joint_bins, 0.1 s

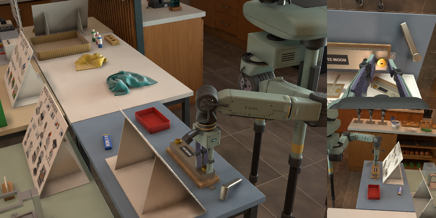R joints -98 98 78 119 77 97 -34, 551 253 870, 0 0 -100, -20 98 0, 33. Torso joints 590. Base. Camera 951 1172 1621, -24 -85 -47, -95 29 -4

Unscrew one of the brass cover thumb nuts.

128 128 127 128 127 128 172 70 126 128 128 128
